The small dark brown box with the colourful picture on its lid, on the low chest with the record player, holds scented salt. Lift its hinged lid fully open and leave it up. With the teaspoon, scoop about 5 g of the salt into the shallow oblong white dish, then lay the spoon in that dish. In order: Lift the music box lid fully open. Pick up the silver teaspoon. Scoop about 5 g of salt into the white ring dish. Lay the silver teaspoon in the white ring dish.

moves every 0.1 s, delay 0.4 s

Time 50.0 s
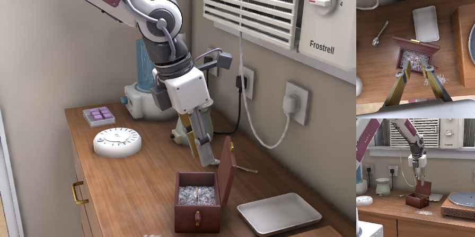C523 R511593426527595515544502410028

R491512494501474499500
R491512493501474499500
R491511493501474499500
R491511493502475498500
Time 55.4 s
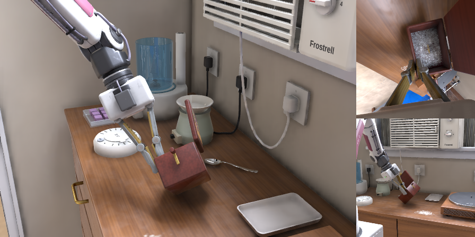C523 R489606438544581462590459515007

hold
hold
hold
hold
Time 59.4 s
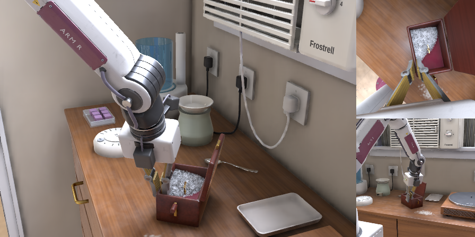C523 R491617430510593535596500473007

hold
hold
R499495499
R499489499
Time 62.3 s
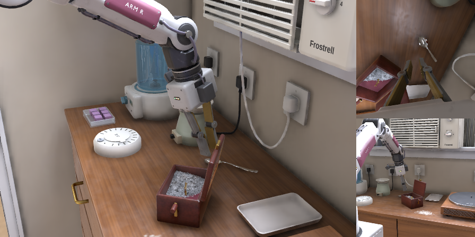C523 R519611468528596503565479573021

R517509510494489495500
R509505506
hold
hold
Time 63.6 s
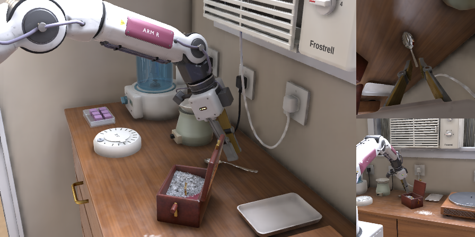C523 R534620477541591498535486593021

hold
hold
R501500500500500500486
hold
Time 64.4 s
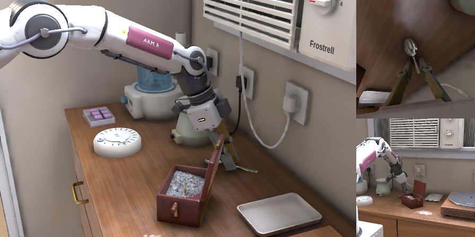C523 R533626477541591498534486593021

hold
hold
R498493500500500500497
R495486500500501500500
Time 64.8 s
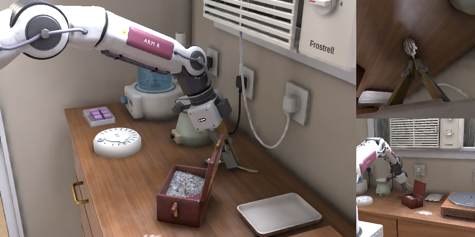C523 R533626477541591498534486593006

R482481502500506500500
R467481504500511501500
R449484507500517501500
R438487508501521501500
R431490508501523502500
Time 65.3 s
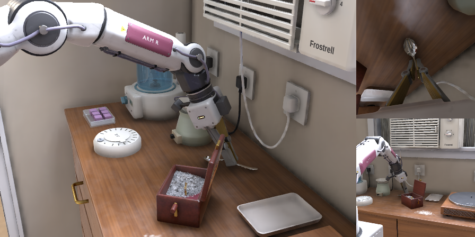C523 R532624477541591498535486593005

R430492507500524502500
R431495501500525502500
R435499493499525501500
R440505480499525501500
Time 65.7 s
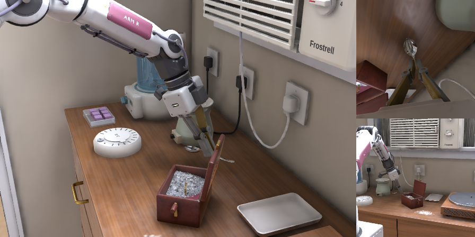C523 R516619479540591492552485584005

R446510470499524500500
R453514464498523500500
R461516466498520500500
R473517475498514500500
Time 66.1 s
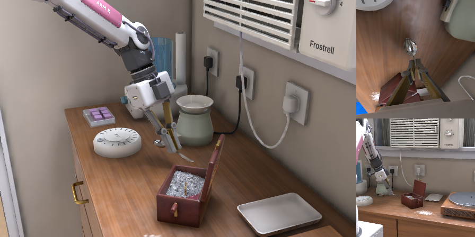C523 R494617479535592482573486567005

R484516484499509500500
R493513493
R498510497500502501513
hold
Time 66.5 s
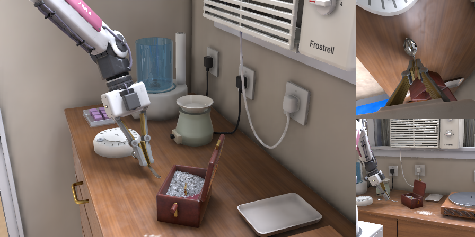C523 R478622467530591471588486546005

hold
hold
hold
hold
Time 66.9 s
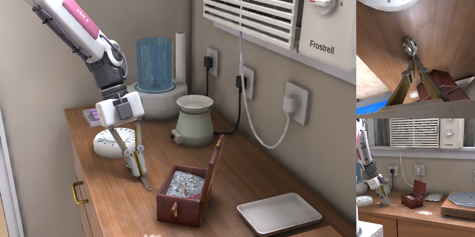C523 R476626465528591470590486542006

hold
hold
R500498500503499501500
R500496499506499503500
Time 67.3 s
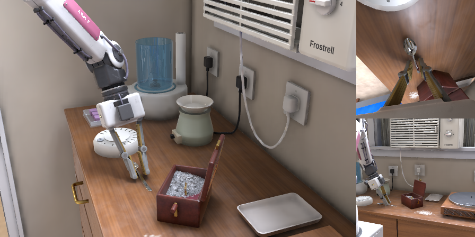C523 R476626465528591470590486542019

R501494498512498507500
R501493498516498510500
R501493497519498511500
R501494498520498511500
R502495497520497511500
R502497497520497511500
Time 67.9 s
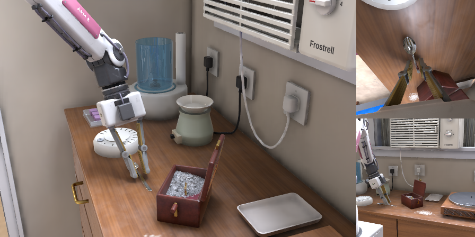C523 R476625465526594475590487542019

R502497497520497511500
R501499497520497512500
R502499498520497512500
R502500498520497512500
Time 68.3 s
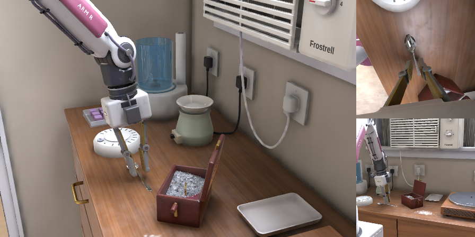C523 R476623464514599497590489542019

R502500498521497511500
R502501498520498511500
R502501498518498509500
R502500499515498508500
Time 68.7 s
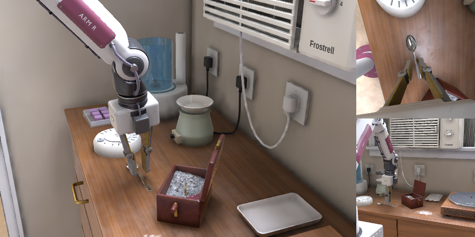C523 R477622463500598519590491543019

R501500499510499505500
hold
hold
hold
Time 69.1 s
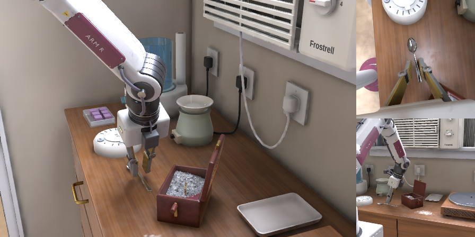C523 R478623462488591540590493543019

hold
hold
R500505500
R500509500
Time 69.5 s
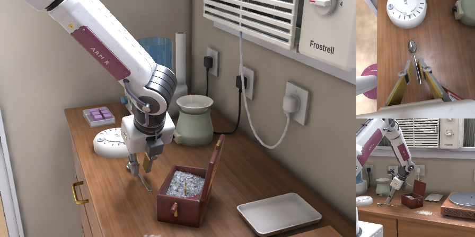C523 R478623462484586548590493543019

R500511500
R500510501
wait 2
R500501500
R500501500500500500488
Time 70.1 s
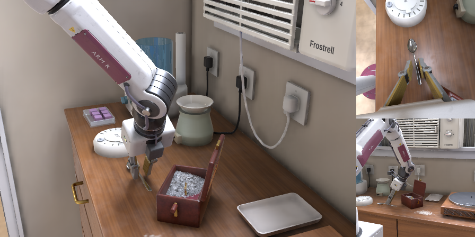C523 R478625462484586548590493543019

hold
hold
hold
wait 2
R500500500500500500497
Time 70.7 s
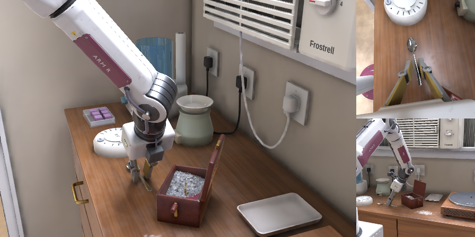C523 R478626462484586548590493543019

hold
hold
R500495500
R500489499
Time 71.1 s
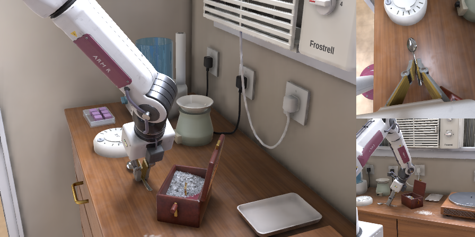C523 R478627462484586548590493543006

R500479497499501500500
R502471494497503500500
R505464487494508499500
R509461480490513499500
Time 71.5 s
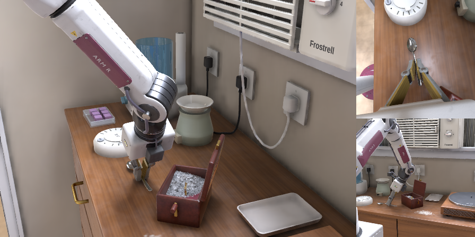C523 R478626462484586548590493543006

R511459474487517498500
R512460470485518499500
R513463468485519498500
R514467465484519498500
